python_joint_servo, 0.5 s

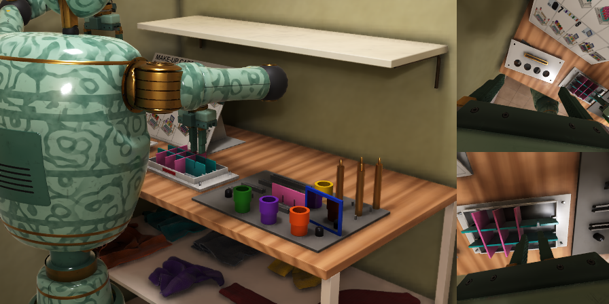R joints 91 30 -95 105 113 -100 118, 453 -103 89, 1 1 -100, -20 -98 -1, 20. L joints 123 38 -104 66 151 -124 70, 575 313 320, 0 0 -100, 0 -100 0, 110. Torso joints 317. Base. Camera -1055 -1008 685, 83 45 -33, 47 -88 -1
right.servo_j([1.595, 0.531, -1.651, 1.837, 1.975, -1.754, 2.059])
right.gripper.move(0.020)
left.servo_j([2.151, 0.669, -1.822, 1.146, 2.629, -2.165, 1.216])
left.gripper.move(0.110)
torso.move(0.317)
base.move(0.000, 0.000, 0.000)

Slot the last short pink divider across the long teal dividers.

right.servo_j([1.533, 0.897, -1.585, 2.056, 1.964, -1.800, 1.440])
left.servo_j([2.152, 0.669, -1.822, 1.147, 2.629, -2.165, 1.217])
